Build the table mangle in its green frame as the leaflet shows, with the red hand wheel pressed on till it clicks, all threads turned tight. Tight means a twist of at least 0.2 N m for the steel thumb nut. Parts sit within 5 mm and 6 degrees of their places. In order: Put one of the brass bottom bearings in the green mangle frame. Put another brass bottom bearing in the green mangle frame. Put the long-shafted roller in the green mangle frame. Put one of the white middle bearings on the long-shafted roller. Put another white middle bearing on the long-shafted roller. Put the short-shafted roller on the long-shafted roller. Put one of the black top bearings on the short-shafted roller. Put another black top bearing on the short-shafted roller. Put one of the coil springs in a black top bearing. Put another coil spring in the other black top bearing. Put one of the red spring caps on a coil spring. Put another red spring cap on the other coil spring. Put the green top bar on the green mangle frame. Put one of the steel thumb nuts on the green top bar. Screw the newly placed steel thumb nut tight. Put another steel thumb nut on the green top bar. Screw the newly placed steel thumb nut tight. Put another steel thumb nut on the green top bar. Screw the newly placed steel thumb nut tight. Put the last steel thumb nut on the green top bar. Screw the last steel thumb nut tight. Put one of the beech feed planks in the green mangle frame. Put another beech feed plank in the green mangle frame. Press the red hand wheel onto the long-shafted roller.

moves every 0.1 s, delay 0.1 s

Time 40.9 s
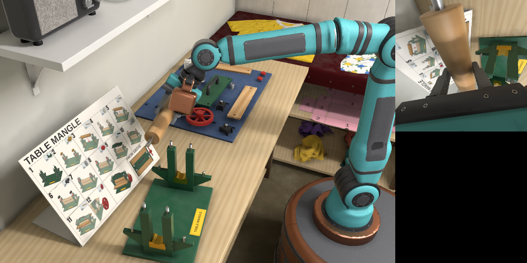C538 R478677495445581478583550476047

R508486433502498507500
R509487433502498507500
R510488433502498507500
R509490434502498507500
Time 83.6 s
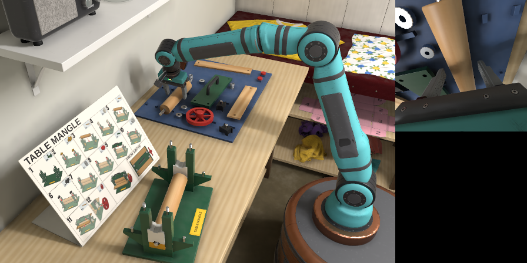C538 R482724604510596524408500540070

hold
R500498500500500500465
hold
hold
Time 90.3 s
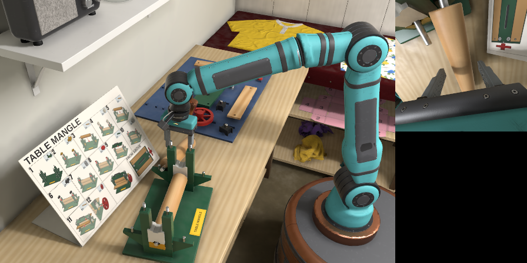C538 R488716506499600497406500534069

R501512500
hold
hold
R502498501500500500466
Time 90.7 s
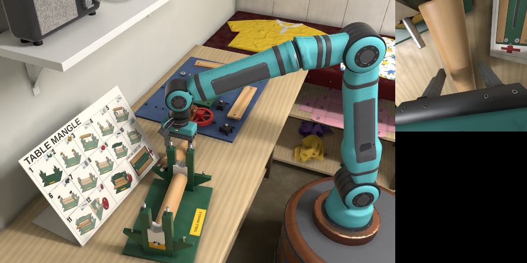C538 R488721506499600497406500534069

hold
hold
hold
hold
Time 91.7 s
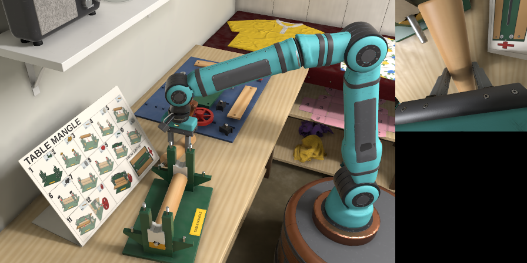C538 R488716508499600497406500534047

R502443504
R501439496
R500436489
R500436479
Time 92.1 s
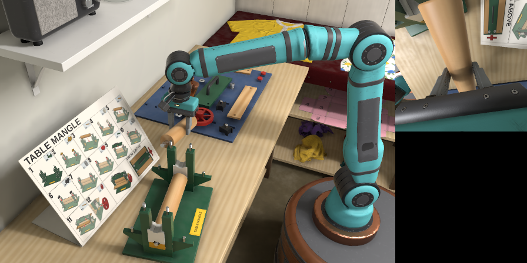C538 R489697510499600497406500534047

R499439471502499500500
R498446461504498499500
R497452454506497499500
R496462447507496498500
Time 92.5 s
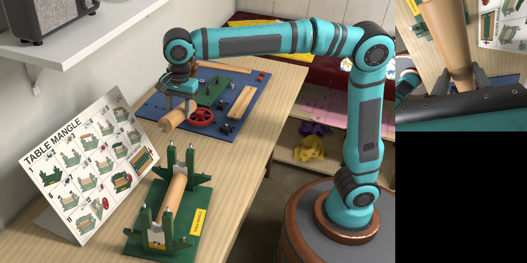C538 R488673498499600501406499533047

R497471442508496498500
R496481439508495497500
R496488437508496497500
R496497436508496497500
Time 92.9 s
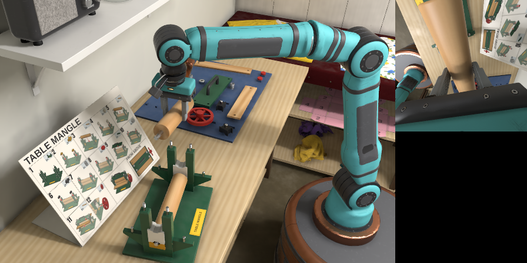C538 R487665480502600510404499529047

R496504437508496498500
R497512439507496498500
R497519444506496498500
R498526457505497498500
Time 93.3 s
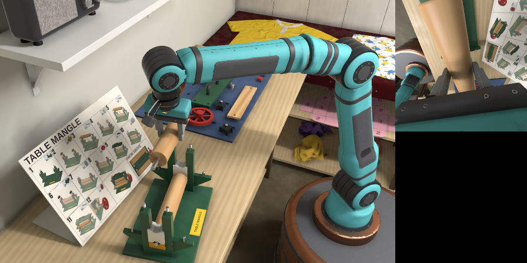C538 R485666457504598520403499524047

R499530473
R501529488
R502523497500500500500
R502513500
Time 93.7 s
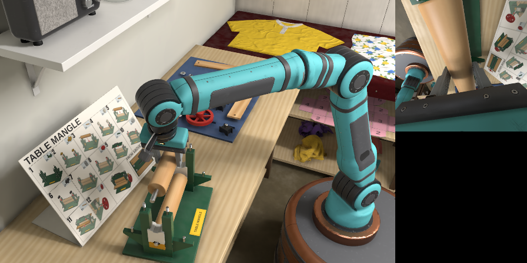C538 R484678445505597525402500521047

hold
hold
hold
R501504501
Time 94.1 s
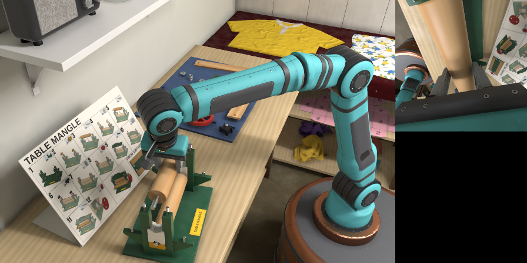C538 R484681445505597525402500521047

R501513501
R501522501
R501525500
R501527500
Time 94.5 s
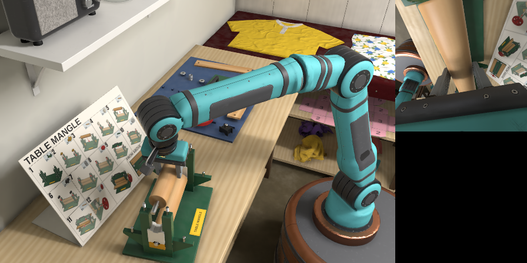C538 R484688445505597525402500521047

R501528500
R502524501
R502517501
R502511501
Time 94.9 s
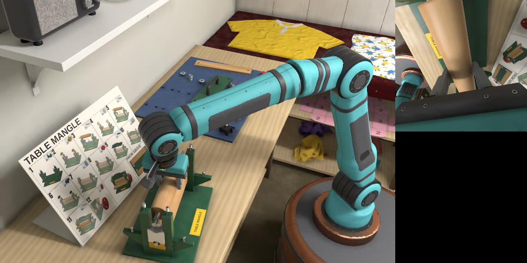C538 R484698445506597525402500521047

R501508500
R501508500
R501508500
R501507501
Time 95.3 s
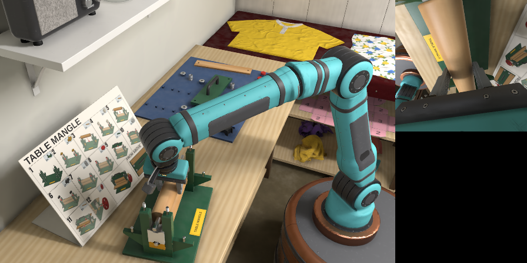C538 R484702445505597525402500521047

R501506501
R501503501
hold
R501498500
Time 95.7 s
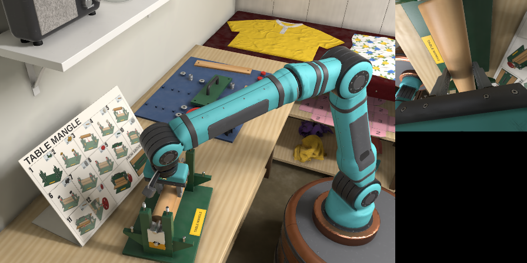C538 R484705445505597525402500521047

R501498500500499500500
hold
hold
R501500501500500500514
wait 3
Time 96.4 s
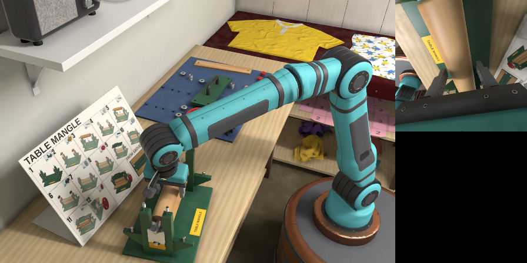C538 R484705445505597525402500521061

R502496500
R502488500
R502477500
R502465502500499500500
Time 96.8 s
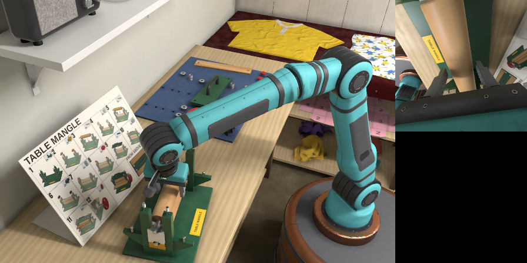C538 R484703445505597525402500521061

R503459505499498500500
R509461518498496499500
R515468532498493499497
R522479548497490498500
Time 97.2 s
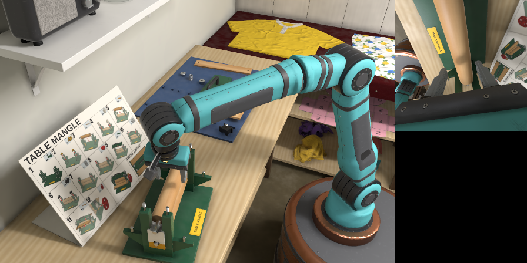C538 R486690448505597524402501518061

R527487556496488498495
R529495561496486498500
R530499562496485498494
R529504562496484498500
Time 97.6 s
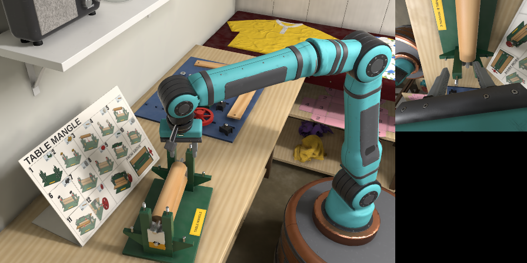C538 R494686468504598520400504502047

R529506561495484498495
R529508561495483498500
R529509561495482499494
R528511561495482499500
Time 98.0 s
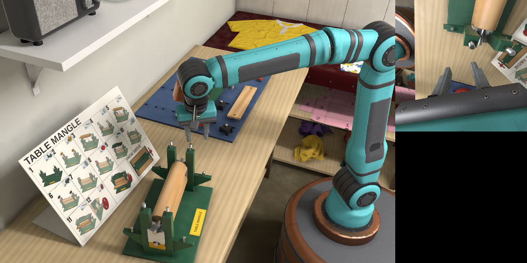C538 R504689490504599514402506481036

R528512560495482499497
R528514560495482499500
R528515560496482500500
R529517560496483500500
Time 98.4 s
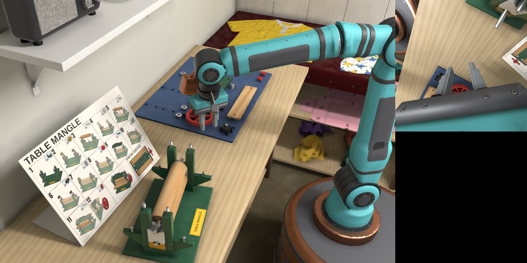C538 R514694511502600508409505459033

R528518559496484501500
R528520558496485500500
R527521557497486501500
R525524554498487500500
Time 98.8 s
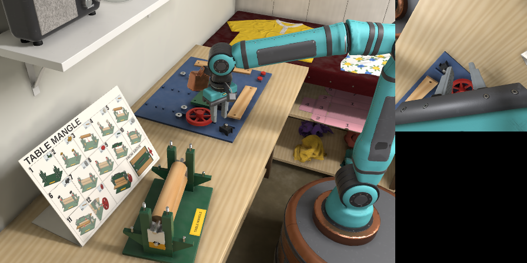C538 R525702535501600502420502440033

R523526548498489501500
R517524536499492500500
R511520523499494500500
R505512510500497500500
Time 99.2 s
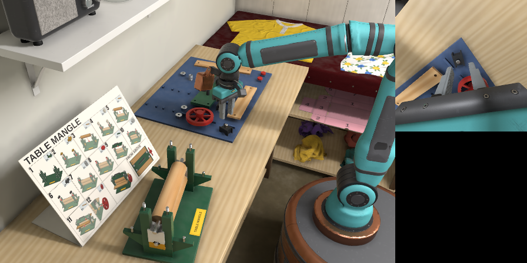C538 R531710549500600500427500432033

hold
R502500500
R501499500
hold
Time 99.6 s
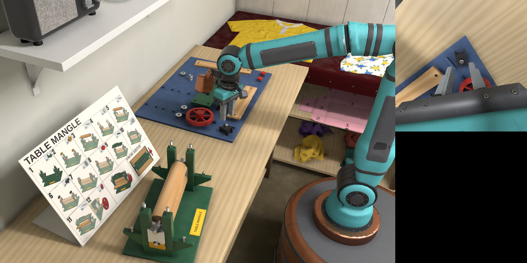C538 R532713550500600500428500430033

hold
hold
R501499499
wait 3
R500507499
R500515499
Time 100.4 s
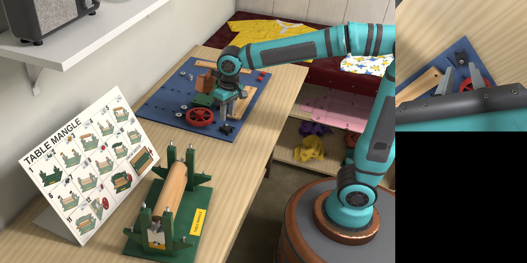C538 R531713550500600500428500430033

R500522499
R501523500
R501520500
R501517500
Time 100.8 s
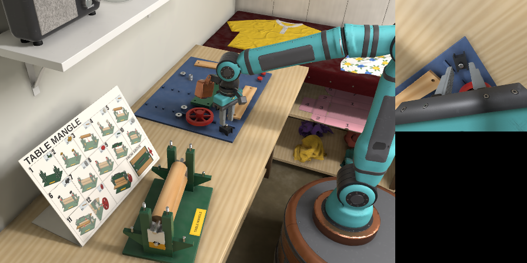C538 R531721550500600500428500430033

hold
hold
R501500500
R501499500500500500467
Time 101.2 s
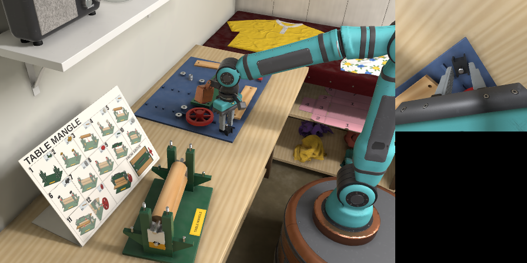C538 R531724550500600500428500430033

hold
hold
hold
hold
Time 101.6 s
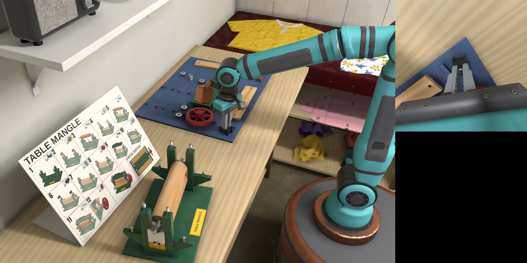C538 R531724550500600500428500430009

hold
R501490500
R501480498
R501473493500499500500
R502472484500498500500
R502472470500497500500
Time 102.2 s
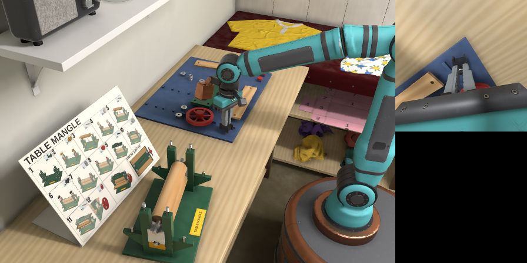C538 R531719549500600500428500430009

R502471456500496501500
R500471445500495500500
R498472441500494500500
R495473440499494500500
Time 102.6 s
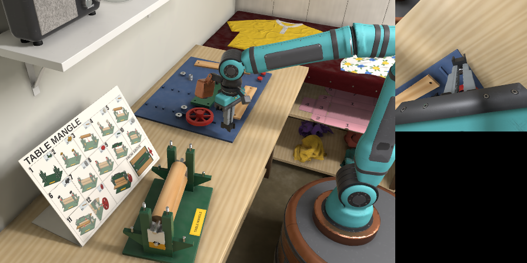C538 R532708533500600501432500427009

R492474439499493500500
R490475439499493500500
R488476439499493500500
R487477439499493500500
